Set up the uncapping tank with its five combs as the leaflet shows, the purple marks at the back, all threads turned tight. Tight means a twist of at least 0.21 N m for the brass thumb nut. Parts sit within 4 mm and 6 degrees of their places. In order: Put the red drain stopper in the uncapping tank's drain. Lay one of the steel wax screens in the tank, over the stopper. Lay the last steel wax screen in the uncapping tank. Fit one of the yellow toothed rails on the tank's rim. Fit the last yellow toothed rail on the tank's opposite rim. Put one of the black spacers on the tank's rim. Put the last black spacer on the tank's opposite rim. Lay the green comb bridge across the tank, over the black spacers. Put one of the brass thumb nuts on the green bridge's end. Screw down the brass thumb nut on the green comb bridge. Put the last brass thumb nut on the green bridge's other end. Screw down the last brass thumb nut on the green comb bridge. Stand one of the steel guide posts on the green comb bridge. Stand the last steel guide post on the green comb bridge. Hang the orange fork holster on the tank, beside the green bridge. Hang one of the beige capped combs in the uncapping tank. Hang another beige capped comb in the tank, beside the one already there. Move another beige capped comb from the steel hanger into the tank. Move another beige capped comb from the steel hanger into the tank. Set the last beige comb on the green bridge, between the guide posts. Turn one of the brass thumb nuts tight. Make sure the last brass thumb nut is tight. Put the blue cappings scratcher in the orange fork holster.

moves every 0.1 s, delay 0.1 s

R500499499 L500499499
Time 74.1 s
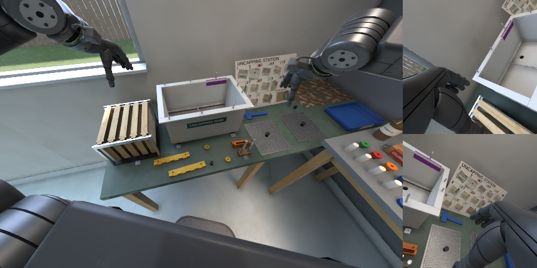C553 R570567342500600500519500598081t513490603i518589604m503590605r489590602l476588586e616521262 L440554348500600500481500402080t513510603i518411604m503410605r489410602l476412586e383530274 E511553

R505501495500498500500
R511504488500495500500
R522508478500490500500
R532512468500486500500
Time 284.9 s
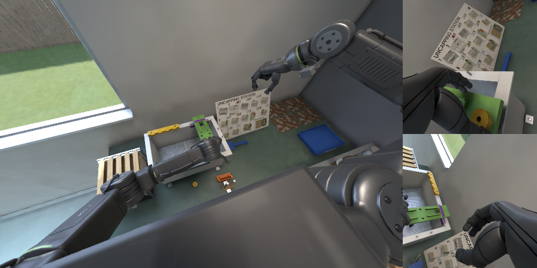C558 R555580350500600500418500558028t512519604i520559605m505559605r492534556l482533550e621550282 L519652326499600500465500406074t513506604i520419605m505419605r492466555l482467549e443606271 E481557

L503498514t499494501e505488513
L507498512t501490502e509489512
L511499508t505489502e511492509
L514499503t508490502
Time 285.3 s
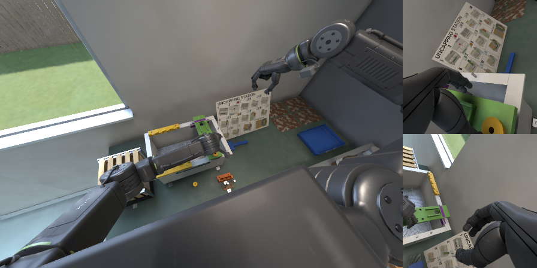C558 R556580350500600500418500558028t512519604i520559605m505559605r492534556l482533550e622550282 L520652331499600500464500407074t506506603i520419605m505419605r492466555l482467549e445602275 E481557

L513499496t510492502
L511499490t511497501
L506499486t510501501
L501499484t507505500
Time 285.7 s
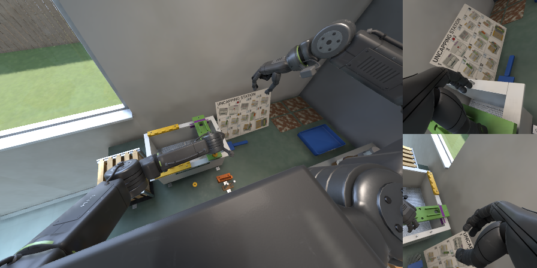C558 R555580350500600500418500558028t512519604i520559605m505559605r492534556l482533550e621550281 L524652330500600500464500407061t513493605i520419605m505419605r492466555l482467549e447603274 E481557

L496500485t504507499
L492500487t500508499
L489500491t496509499
L487500495t494509499
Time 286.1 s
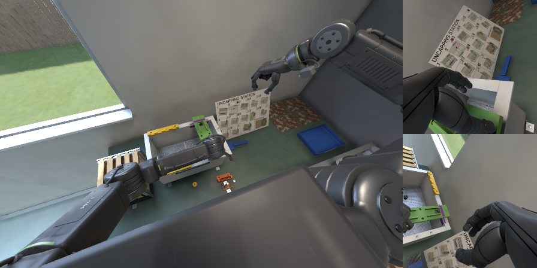C558 R555580350500600500418500558028t512519604i520559605m505559605r492534556l482533550e621550282 L523652325500600501465500406064t521497605i520419605m505419605r492466555l482467549e444604272 E481557

L487499500t492508499
L489499505t490505499
L492499510t489502499
L496500512t490498500
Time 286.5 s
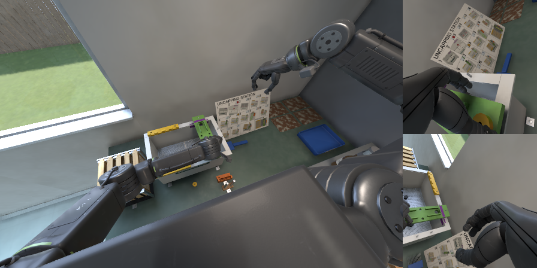C558 R555580350500600500418500558028t512519604i520559605m505559605r492534556l482533550e621550282 L519652326500600501465500406077t517509603i520419605m505419605r492466555l482467549e442604273 E481557

L502499513t492494501
L507499512t495492501
L510499508t500490502
L512499503t504490502
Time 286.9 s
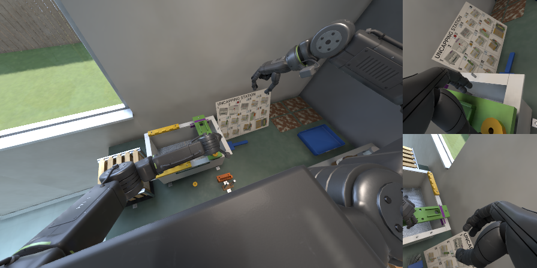C558 R555580350500600500418500558028t512519604i520559605m505559605r492534556l482533550e622550282 L520652330499600500465500406075t504507602i520419605m505419605r492466555l482467549e445603274 E481557

L512499497t508492502
L511499492t510494502
L508499487t513498502
L504499484t514503501e499502498
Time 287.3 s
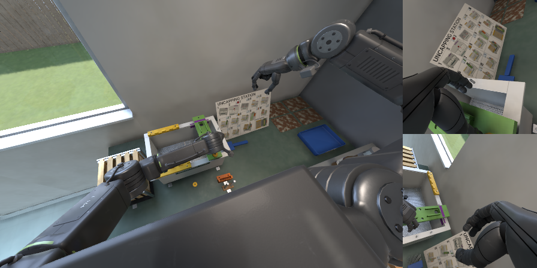C558 R555580350500600500418500558028t512519604i520559605m505559605r492534556l482533550e622550281 L524652330499600500464500407061t504493604i520419605m505419605r492466555l482467549e447603273 E481557

L498500484t513508500
L493500485t509513499
L488500489t503515499
L486500494t498514498
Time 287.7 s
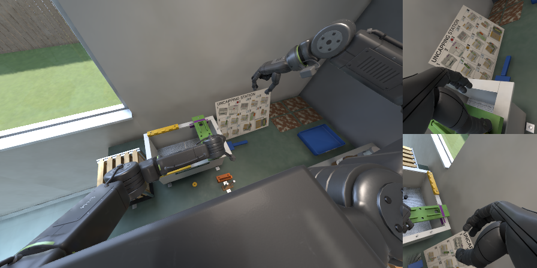C558 R555580350500600500418500558028t512519604i520559605m505559605r492534556l482533550e621550281 L523652325500600501465500406063t521496605i520419605m505419605r492466555l482467549e444604273 E481557

L487499501t496509498
L490500506t494505499
L495499509t494501500
L498499511t493498501
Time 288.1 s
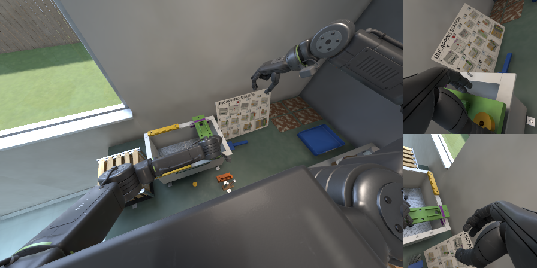C558 R555580350500600500418500558028t512519604i520559605m505559605r492534556l482533550e622550282 L520652326500600500465500406077t519510603i520419605m505419605r492466555l482467549e442604273 E481557

L502499512t492494501
L506499512t494490502
L510499509t498487502
L513499505t504488502
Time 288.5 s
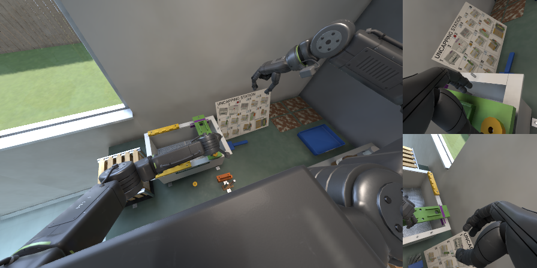C557 R555580350500600500418500558028t512519604i520559605m505559605r492534556l482533550e622550282 L520652331499600500464500407077t505509602i520419605m505419605r492466555l482467549e445603275 E481557

L514499498t507490502
L512499491t510494502
L508499486t511498501
L502499483t511503501
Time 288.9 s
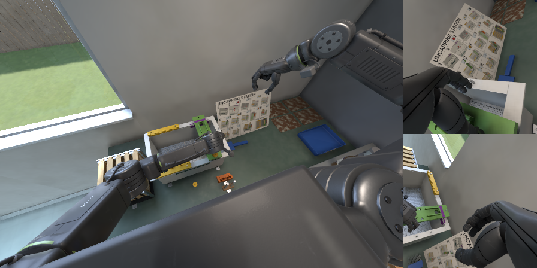C558 R555580350500600500418500558028t512519604i520559605m505559605r492534556l482533550e622550281 L524652330499600500464500407061t507493605i520419605m505419605r492466555l482467549e447603273 E481557

L496500484t509507500
L492500485t505511500
L487500485t500514499e487502497
L484500486t496514498
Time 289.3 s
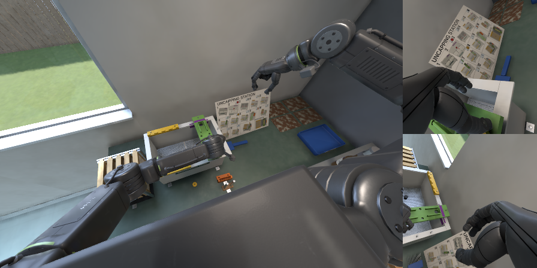C558 R555580350500600500418500558028t512519604i520559605m505559605r492534556l482533550e621550282 L523651325500600501465500406062t521494605i520419605m505419605r492466555l482467549e444605272 E481557

L487500490t494511498
Lt494504499
L499499497t496498500
Lt497496501
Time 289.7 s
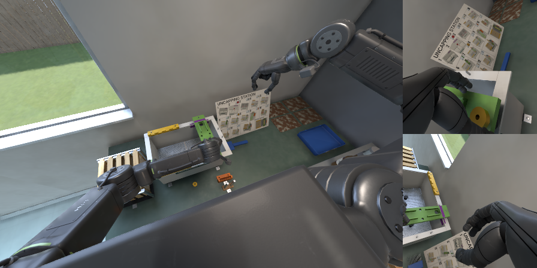C558 R555580350500600500418500558028t512519604i520559605m505559605r492534556l482533550e622550282 L520652323500600501465500406074t515506604i520419605m505419605r492466555l482467549e441605272 E481557

hold
hold
hold
L498500498
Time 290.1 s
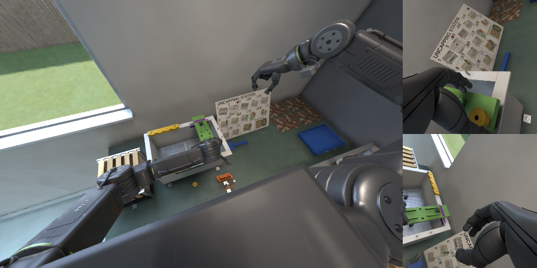C558 R555580350500600500418500558028t512519604i520559605m505559605r492534556l482533550e621550282 L520652322500600500465500406070t513502605i520419605m505419605r492466555l482467549e440605271 E481557

hold
hold
hold
L498499506
L497498514
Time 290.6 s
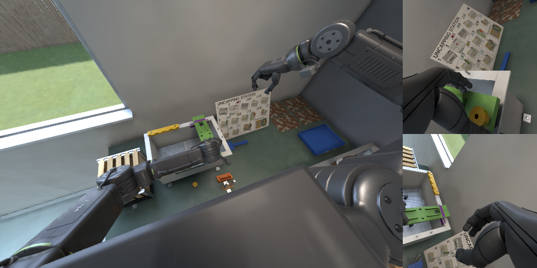C558 R555580350500600500418500558028t512519604i520559605m505559605r492534556l482533550e621550282 L520652322500600500465500406070t513502605i520419605m505419605r492466555l482467549e441605271 E481557

L498498517
L500499515
L503499513
L507498512500500499500t500491502
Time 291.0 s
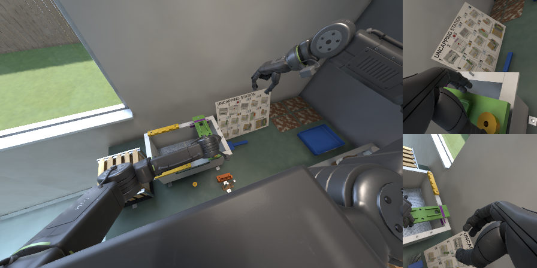C557 R555580350500600500418500558028t512519604i520559605m505559605r492534556l482533550e622550282 L519652328499600500465500406078t511510603i520419605m505419605r492466555l482467549e443603274 E481557

L511498509t503489502
L514499504t507488502
L514499497t510489502
L512499491t513492502
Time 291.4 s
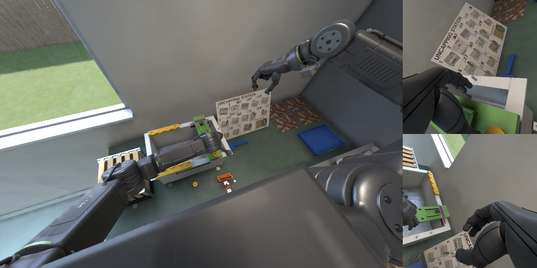C558 R556580350500600500418500558028t512519604i520559605m505559605r492534556l482533550e622550281 L522651331500600500464500407069t503501603i520419605m505419605r492466555l482467549e447602274 E481557

L508499485t515496502
L503500483t514503501
L496500484t509507500
L492500487t504509499e491501498
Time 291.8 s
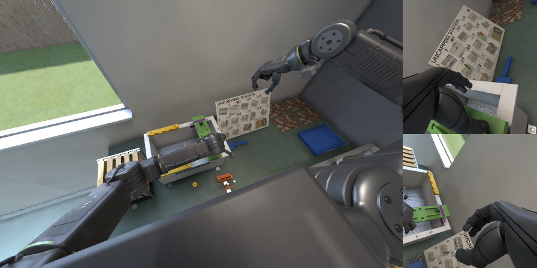C558 R555580350500600500418500558028t512519604i520559605m505559605r492534556l482533550e621550281 L524651327500600500464500407061t518493605i520419605m505419605r492466555l482467549e446604273 E481557

L489499491t496507499
L488500496t493507499
L489499501t491505499
L489500506t490504499
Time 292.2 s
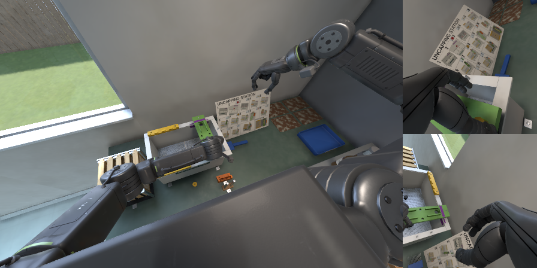C558 R555580350500600500418500558028t512519604i520559605m505559605r492534556l482533550e621550282 L521652325501600500465500406070t521502604i520419605m505419605r492466555l482467549e442604273 E481557

L492499509t489501500
L496499512t489497500
L501499513t490494501
L506499513t494492501
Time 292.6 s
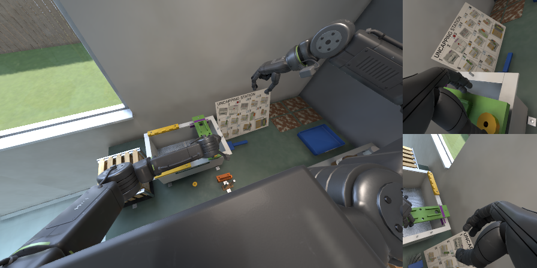C557 R555580350500600500418500558028t512519604i520559605m505559605r492534556l482533550e622550282 L519652328500600500465500406077t510509603i520419605m505419605r492466555l482467549e442603274 E481557

L511499508t499491502
L513499503t503490502
L512498497t507491502
L510499492t510494502
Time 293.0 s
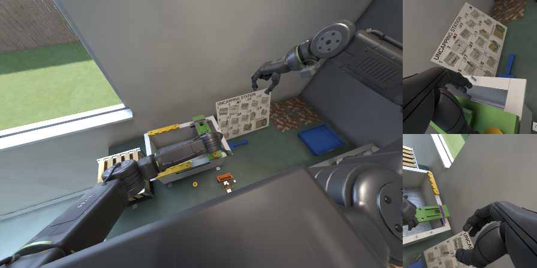C558 R555580350500600500418500558028t512519604i520559605m505559605r492534556l482533550e622550281 L522652331500600500464500407069t501501603i520419605m505419605r492466555l482467549e446602274 E481557

L507499487t513498502
L504499484t515503501
L499500484t515509501
L494500484t512514500
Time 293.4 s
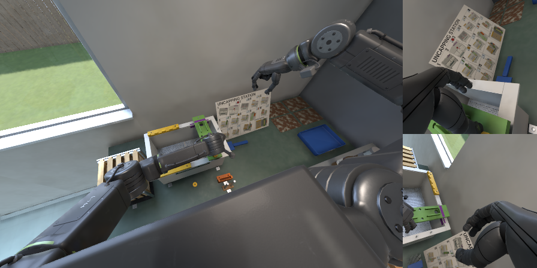C558 R555580350500600500418500558028t512519604i520559605m505559605r492534556l482533550e622550281 L524651327500600500464500407055t511487605i520419605m505419605r492466555l482467549e446604273 E481557

L489500488t507518499
L486500493t500519498
L487500500t497513497
L490500506t494506498
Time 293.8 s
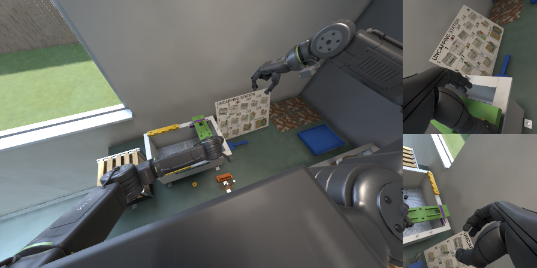C558 R555580350500600500418500558028t512519604i520559605m505559605r492534556l482533550e621550282 L521651325500600500465500406073t521505604i520419605m505419605r492466555l482467549e442605272 E481557

L495500510t493497500
L499499511t494494501
L503498511t495492502e507493508
L506498512t495488502
